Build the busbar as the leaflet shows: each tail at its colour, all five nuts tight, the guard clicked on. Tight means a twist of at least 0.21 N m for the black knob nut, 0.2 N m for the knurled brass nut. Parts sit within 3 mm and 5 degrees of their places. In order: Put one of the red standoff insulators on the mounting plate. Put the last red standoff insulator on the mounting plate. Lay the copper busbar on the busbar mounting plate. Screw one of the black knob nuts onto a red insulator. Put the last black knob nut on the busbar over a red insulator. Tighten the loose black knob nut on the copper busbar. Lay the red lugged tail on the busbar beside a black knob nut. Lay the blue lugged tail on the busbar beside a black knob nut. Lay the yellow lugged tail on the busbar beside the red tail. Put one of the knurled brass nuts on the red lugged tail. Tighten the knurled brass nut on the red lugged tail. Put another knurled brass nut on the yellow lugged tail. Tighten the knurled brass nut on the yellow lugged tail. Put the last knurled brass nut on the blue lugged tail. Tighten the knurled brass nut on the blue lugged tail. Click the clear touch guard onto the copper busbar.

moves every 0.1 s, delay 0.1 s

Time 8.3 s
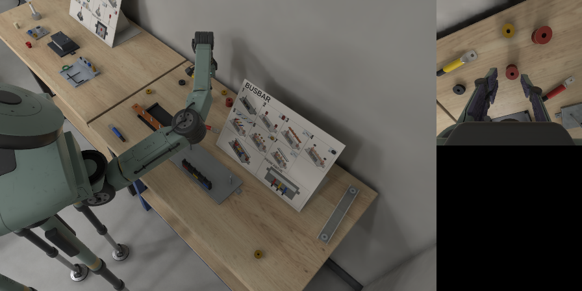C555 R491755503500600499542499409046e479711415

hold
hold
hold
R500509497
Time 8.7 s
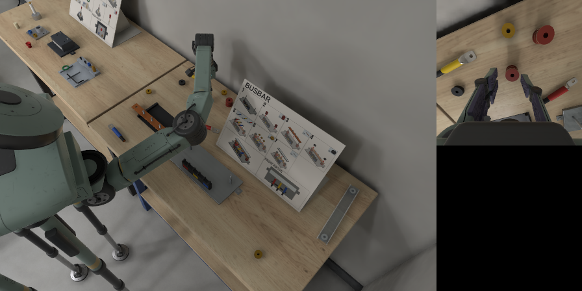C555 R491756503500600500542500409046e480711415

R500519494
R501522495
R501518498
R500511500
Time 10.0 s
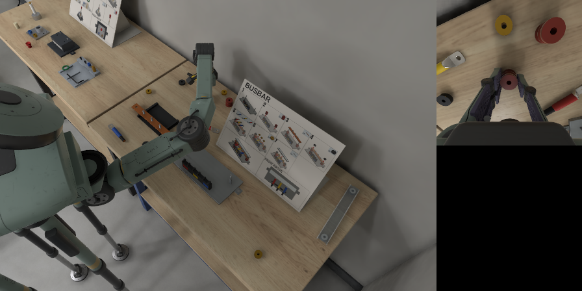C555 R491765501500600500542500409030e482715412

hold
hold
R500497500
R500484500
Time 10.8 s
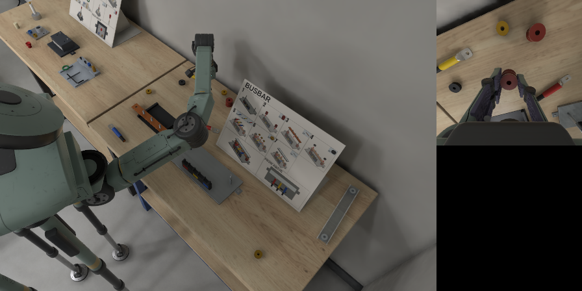C555 R491751498500600500542500409030e481710411

R503478450500503500500
R504490443500504501500
R503497442499503501500
R504500441499503501500
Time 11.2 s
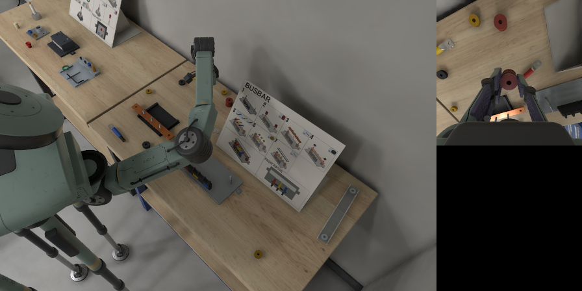C555 R492742477501600501538501408030e484704392

R507501440499503501500e500499443
R509501441499503501500
R511501442499503501500
R514501442499502501500
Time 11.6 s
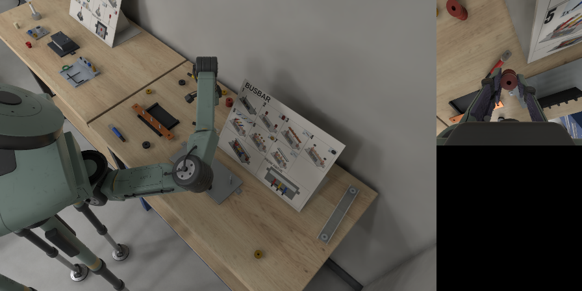C555 R495742451501600501534501406030e484703367

R517500444499502501500
R520500444499503501500
R522501445499503500500
R523501444499503500500
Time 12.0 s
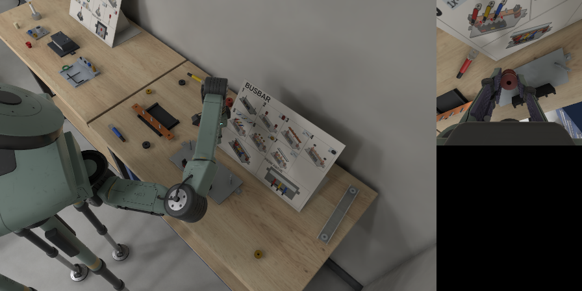C555 R502742427500600501531500405030e480707345

R523501446499503500500e479498463
R522501451500503500500e476490468
R520502457500502500500e480495474
R514506469
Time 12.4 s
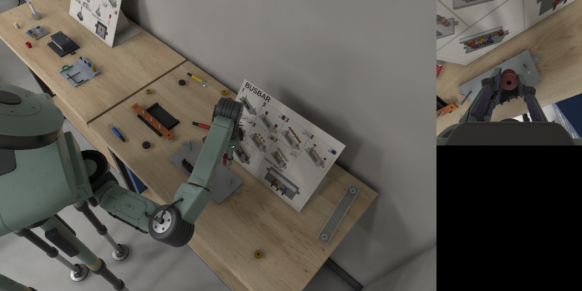C555 R512743404500600501527501404030e471707329

R509509481499501500500
R504506492
R501502498
hold
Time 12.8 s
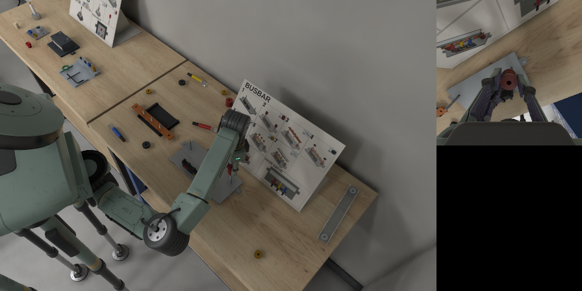C555 R515745397500600500526500403030e468709324

hold
R498501496
R497503492
R498504494
R499505498
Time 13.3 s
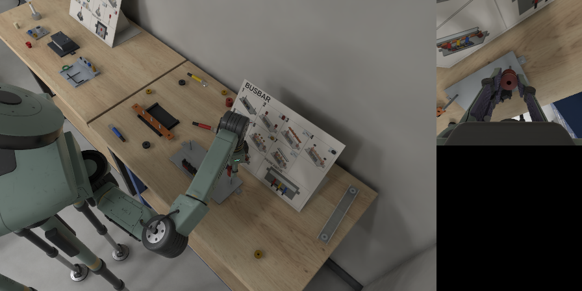C555 R514746396500600500526500403030e467709322

R499510500
R499515500
R499517500
R499516500
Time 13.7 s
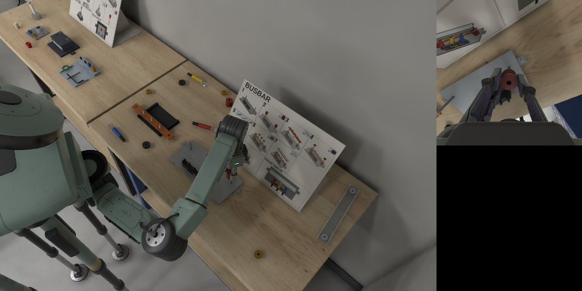C555 R514750395500600500526500403030e467712321

R501510500
R503504501
hold
R500502500
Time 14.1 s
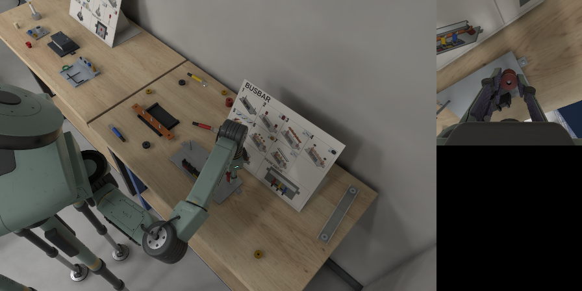C555 R514755395500600500526500403030e467714321

hold
hold
hold
R500509500
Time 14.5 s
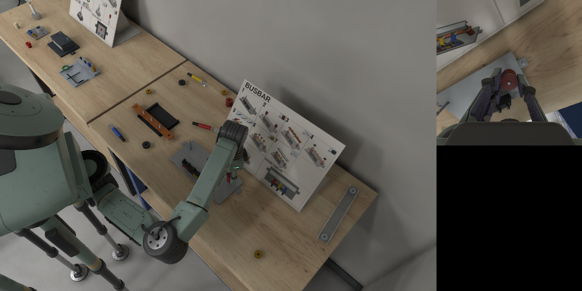C555 R514755395500600500526500403030e467714321

R500518500
R500520500
R500516500
R500509500
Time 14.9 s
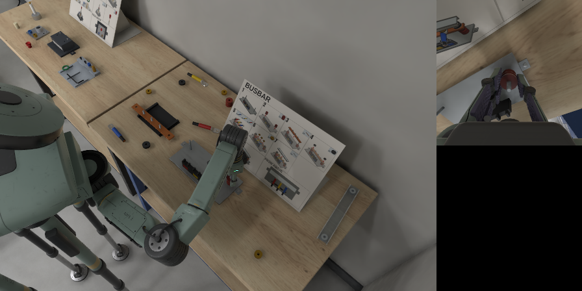C555 R514761395500600500526500403030e467717320

hold
hold
R500501500500500500516
hold
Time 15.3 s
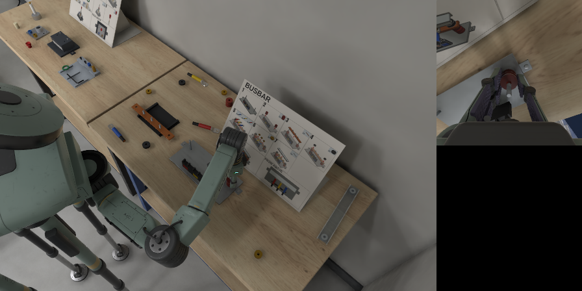C555 R514763395500600500526500403030e468718319

hold
hold
hold
hold
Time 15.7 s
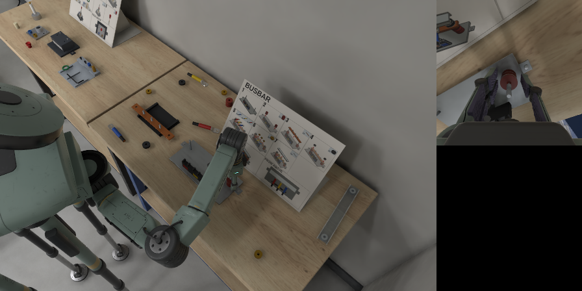C555 R514764395500600500526500403046e468718319

R500490500
R500474500
R495463507
R488460519500499500500
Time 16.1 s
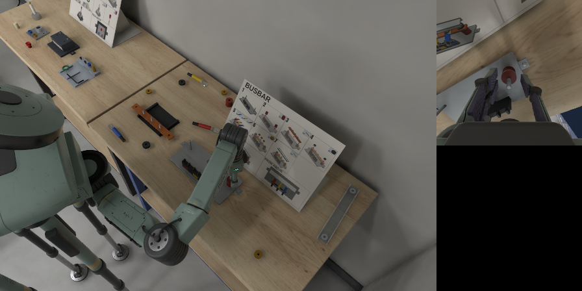C555 R514756395500600500526500403046e467716320

R479469533500498500500
R472484545500498500500
R468496551500498500500e514486529
R466500553500497500500e514485533
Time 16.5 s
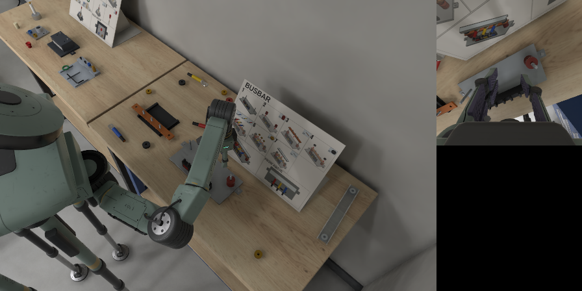C555 R504745411500600500528500404046e471708328

R470500554500497500500e515487538
R474501557500497501500e517490545
R482501561501497501500e517492551
R491500562501497500500
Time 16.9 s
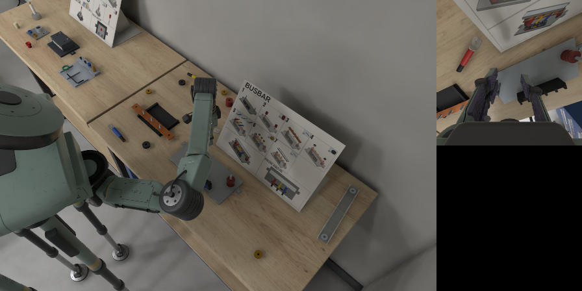C555 R492746436500600499533499405046e478702345

R502500561501497500500
R512500561501497500500
R521500560501497500500
R529500557501497499500
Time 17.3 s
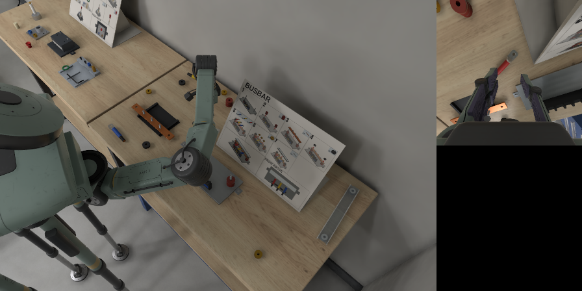C555 R494745462499600499537500407046e483700371

R533502553501498499500
R535505553501497499500
R534512550501497499500
R529521542
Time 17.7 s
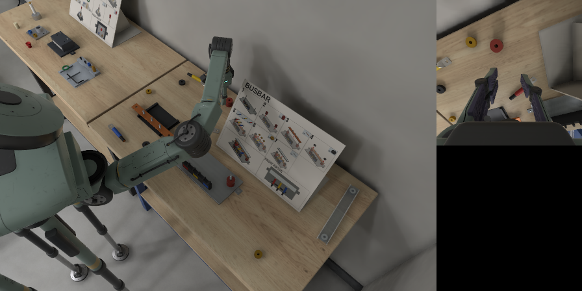C555 R508746486499600500541500409046e483704398

R521526528501499498500
R512526514
R506519504
hold
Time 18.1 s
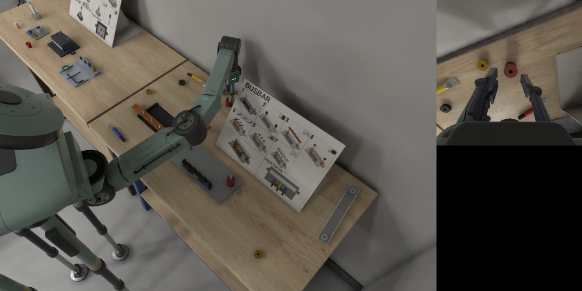C555 R514756496499600500542500409046e480712415

hold
R501500500500500500500
hold
hold
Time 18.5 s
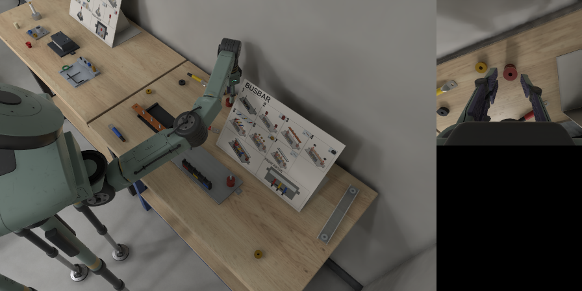C555 R515758496500600500542500409046e480713414

R501509499
R501517499
R502519499
R502515499
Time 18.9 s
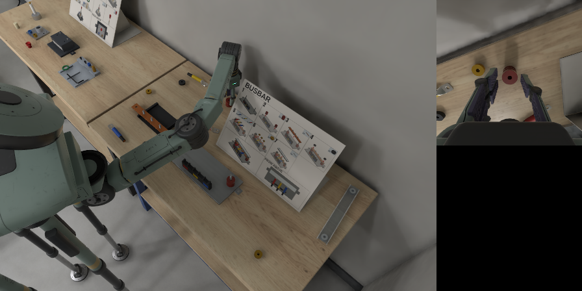C555 R515762496500600500542500409046e481714413

R501508499
hold
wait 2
R500500500500500500473
hold
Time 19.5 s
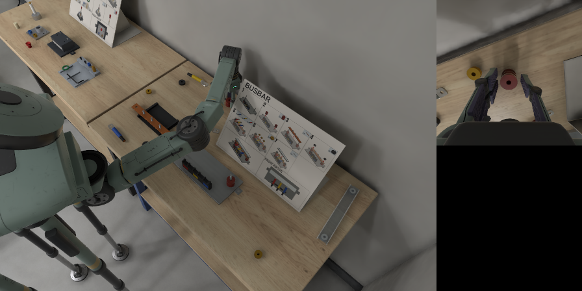C555 R516765496500600500542500409046e482716413

hold
hold
hold
hold
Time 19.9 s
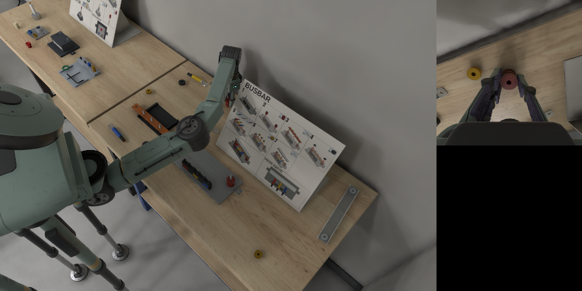C555 R516765496500600500542500409030e482716413

hold
hold
R500491500
R500476500
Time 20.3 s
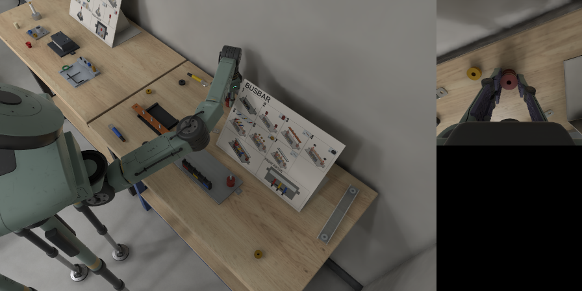C555 R516764496500600500542500409030e482716413

R496461495
R490452486
R483458472500497500500
R474472459499492500500
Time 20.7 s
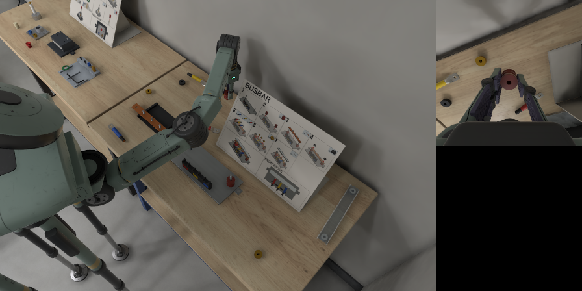C555 R513748492501600501542500409030e480709411

R469486451499490501500
R467495448499491502500e507489440
R467499448499492502500e502490442
R465500447499491501500e500496442
